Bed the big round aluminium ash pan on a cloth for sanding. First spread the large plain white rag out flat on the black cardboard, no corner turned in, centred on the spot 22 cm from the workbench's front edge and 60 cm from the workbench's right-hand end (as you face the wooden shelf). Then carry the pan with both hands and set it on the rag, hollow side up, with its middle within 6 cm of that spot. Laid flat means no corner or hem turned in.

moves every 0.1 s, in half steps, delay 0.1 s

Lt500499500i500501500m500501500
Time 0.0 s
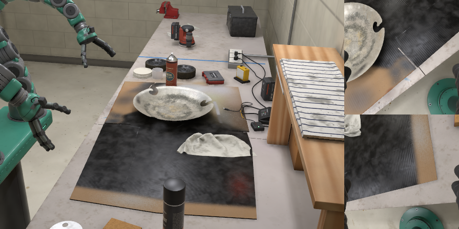C527 R411662545562576520478541411126t500425646i512574647m488574647e315586558 L420655696552577462429514431126t500575645i512426647m488426647e323586729

R506504506500498500500t500506500i500494500m500494500 L508502498500502500500t500494500i500506500m500506500
R514508512498494500500t500512500i500489500m500489500 L516508494502504500500t500488500i500512500m500512500
R529514523494488500500t500511500i500489500m500489500 L532516489502508500500t500489500i500512500m500512500
R545520533492484500500t500509499i500490499m500490499 L548524483502512500500t500490500i500511500m500511500
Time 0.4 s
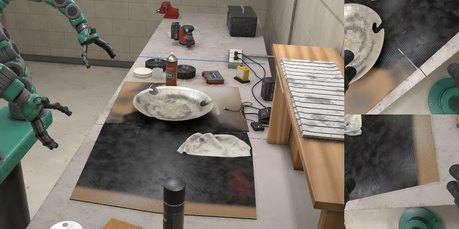C527 R413663547561576521481540410114t500434646i512565647m488565647e316586557 L423656695551577461427515433114t500566646i512435647m488435647e326585729

R561528544490478500500t500507500i500489500m500489500 L567532478504518498500t500493500i500511500m500511500
R573534552488474500500t500506500i500489500m500489500 L577538472504520498500t500495500i500511500m500511500
R579536558486472500500t500506500i500488500m500488500 L583542468504522498500t500495500i500511500m500511500
R579536560486472500500t500506500i500489500m500489500 L587542468506522498500t500494500i500511500m500511500
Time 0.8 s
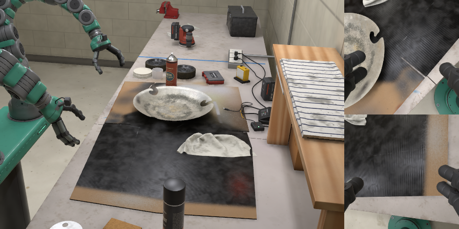C527 R426669556557579525496532405092t500443646i512552647m488552647e329587556 L437663690546578457419516444092t500557646i512449647m488449647e344587733

R579536560486472500500t500507500i500489500m500489500 L589542470506522498500t500492500i500511500m500511500
R579536558486470498500t500508500i500488500m500488500 L587542470504522496500t500491500i500511500m500511500
R581534558486470498500t500509500i500488500m500488500 L589542470504522496500t500491500i500512500m500512500
R581536558486472498500t500509500i500488500m500488500 L589542470504522496500t500491500i500512500m500512500
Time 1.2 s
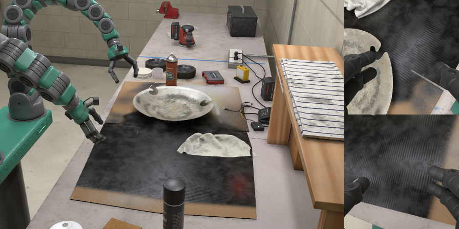C527 R443677569551581528517522404070t500451646i512538647m488538647e349590557 L455672684538579452411519459070t500548646i512462647m488462647e370592734

R579536558488472500500t500509500i500495500m500495500 L587540468506522498500t500491500i500505500m500505500
R579536558488470500500t500509500i500495500m500495500 L589542468506522498500t500491500i500506500m500506500
R581534558486470498500t500512500i500496500m500496500 L587542468506522496500t500489500
R579536560486472498500t500505500i500499500m500499500 L587542468504522496500t500499499i500502499m500502499
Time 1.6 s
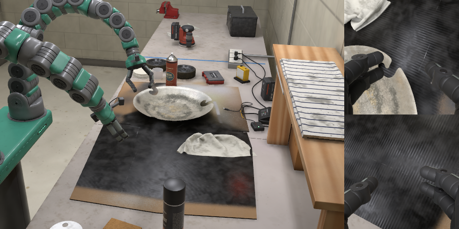C527 R459684581544585530538514408050t500462646i512530647m488530647e371594562 L473681677530581450405520475050t500537646i512470647m488470647e394599730

R579536558486472498500t500509498i500491498m500491498 L587542470504522498500t500490498i500509498m500509498
R579536558486472498500t500503500i500498500m500498500 L587542470504522498500t500496500i500501500m500501500
R577536558488472500500t500506499i500496499m500496499 L585540470504520496500t500495500
R571532554488474500500t500514497i500491498m500491498 L581538470504518496500t500495499i500502500m500502500
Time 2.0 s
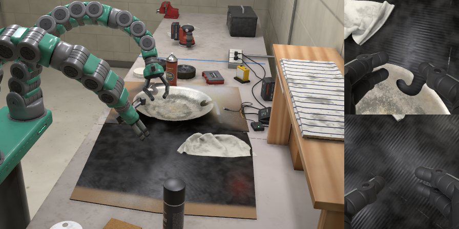C527 R476692594538588530556504417037t500471645i512525646m488525646e391601571 L491690671522582448403521492037t500530645i512475646m488475646e415610722

R569530550488476498500t500501500i500502500m500502500 L575536472506518498500t500499500i500499500m500499500
R561530548490478498500 L569532476504518498500
R559526543492478498500 L565532478504516498500
R555526541492480498500 L563532480504514498500e567552452
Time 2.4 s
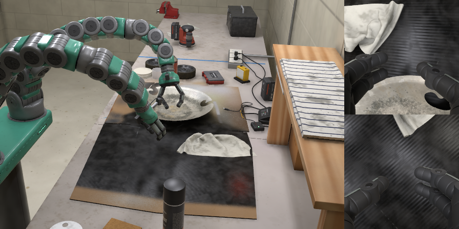C527 R490698604532590529570498429034t500474645i512525646m488525646e408608581 L507697665516584448403522506037t500528645i512474646m488474646e432622708

R555524539490482498500 L559530477504514498500i500499500m500499500e569548464
R551526541490480500500 L559530479502514498500e569556472
R549522535492482500500 L555526479502514498500e563562480
R541518533494484500500 L546524485502512498500e554562489
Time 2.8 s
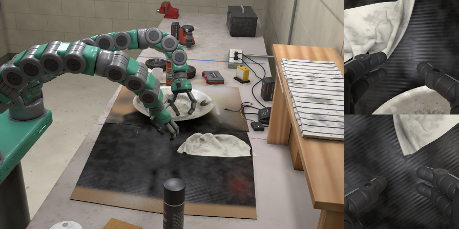C527 R501704613528592527580494440037t500472645i512526646m488526646e421617590 L519703660511585449404523517038t500528645i512473646m488473646e447634698

R535518527494486500500 L540520487502510498500e548564495
R535514523494488498500 L540514489502508498500e548574503
R527514521496490498500 L534516493502506500500e546580517
R522510517496494498500 L518516492500506500500e537576529
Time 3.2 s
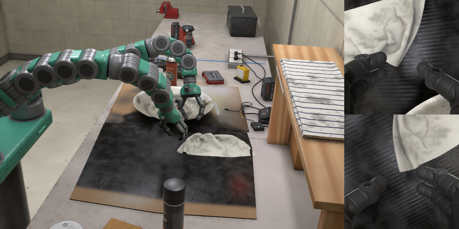C527 R509707618525593526585491448037t500472645i512526646m488526646e429625597 L528707658508587451406523525038t500528645i512473646m488473646e458649697

R512502508 L506508494e519548524
R504502502500498500500 L500502498498502500500
hold
L500502500
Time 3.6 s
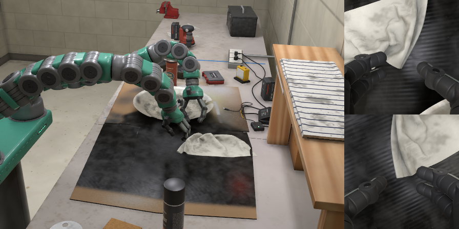C527 R511708620525593525586490451037t500472645i512526646m488526646e432628599 L529709656507586450407523527038t500528645i512473646m488473646e463659700

hold
L500500500
hold
hold
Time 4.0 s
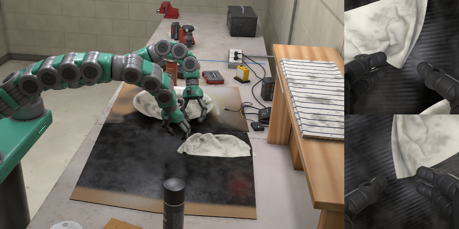C527 R511708620525593525587490451037t500472645i512526646m488526646e432628599 L529709657507586450407523527038t500528645i512473646m488473646e463659701

hold
R502508502 L502506498
R504516504500502500500 L504512494
R508526510 L508522488498500498500e502506494
R512534514500502500500 L510530484
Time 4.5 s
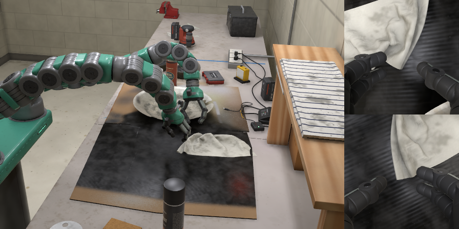C527 R511710620525593525586490450037t500472645i512526646m488526646e432629599 L530710656507586450407523527038t500528645i512473646m488473646e464660700

R514544514 L510538482498498498500
R514546514500502500500 L512540482
R512542512 L508540486500498498500
R508536510 L506534490
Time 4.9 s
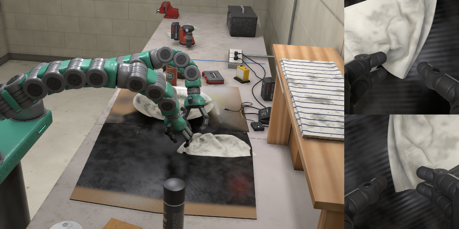C527 R514719623525593525586491449037t500472645i512526646m488526646e436635601 L532718652508586449407524526038t500528645i512473646m488473646e464661698

R504528506 L504524496
R502522504 L502520498
R502516500 L500514498
R500510500 L500508498
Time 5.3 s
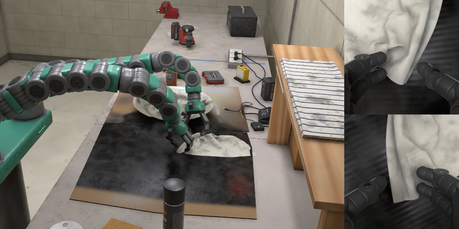C527 R515725624525593525586490449037t500472645i512526646m488526646e438639603 L532724651509586449407525526038t500528645i512473646m488473646e464663697

R500506500
hold
Lt500501501
Rt500499501
Rt500501501i500498501m500498501 Lt500499501i500502500m500502500
Rt500504500i500496500m500496500 Lt500496500i500505500m500505500
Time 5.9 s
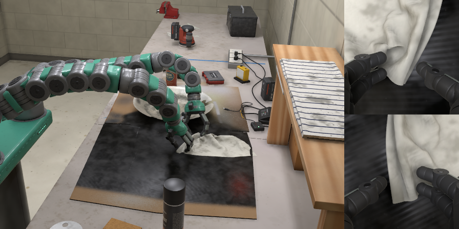C527 R515725624525593525586491449037t500472645i512527646m488527646e438640603 L532724651509586449407525526037t500527645i512473646m488473646e464663697

Ri500495500m500495500 L502506498t500495500
Rt500505500i500495500m500495500 Lt500495500i500505500m500505500
Ri500495500m500495500 Lt500496500i500505500m500505500
Rt500504500i500495500m500495500 Lt500496500i500504500m500505500
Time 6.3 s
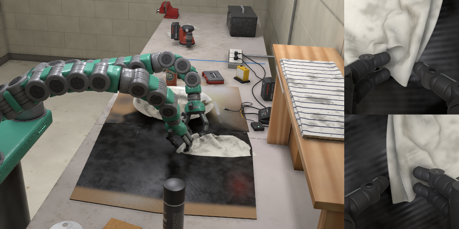C527 R515725625525593525586491449029t500475645i512521647m488521647e438640603 L532724651509586449407525526027t500522645i512479646m488479646e464663697

Rt500505500i500495500m500495500 L500504500t500496500i500505500m500505500
Rt500505500i500495500m500495500 Lt500496500i500504500m500505500
Rt500505500i500495500m500495500 Lt500497501i500505500m500505500
Rt500505500i500495500m500495500 Lt500497501i500505500m500505500
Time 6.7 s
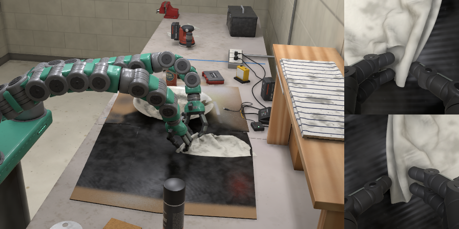C527 R515725624525593525586490449020t500480645i512516647m488517647e438640603 L532725651509586449407525526016t500518645i512484646m488484646e464662697

Rt500505500i500495500m500495500 Lt500497501i500505500m500505500
Rt500505500i500495500m500494500 Lt500496500i500505500m500505500
Rt500505500i500495500 Lt500495500i500505500m500505500
Rt500505500i500495500m500493499 L502500498t500495500i500505500m500505500
